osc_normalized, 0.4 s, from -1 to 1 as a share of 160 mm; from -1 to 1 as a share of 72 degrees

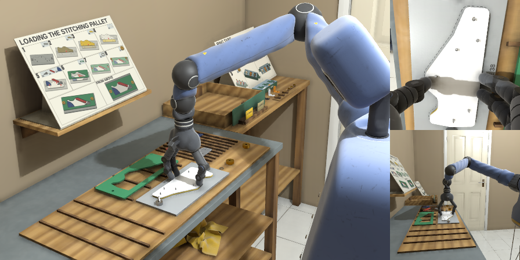R 695 -278 47, 1 0 -100, 100 -3 1, 79, tips 0 -52 177, 15 50 178, -15 50 178. Base. Camera -132 906 826, 51 -77 -39, -84 -54 -3

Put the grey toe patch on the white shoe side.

[0.010, -0.045, 0.158, 0.006, 0.003, 0.076, 0.09, 0.000, 0.052, 0.000, 0.000, -0.053, 0.000, 0.000, -0.053, 0.000, 0.000, 0.000, 0.000]
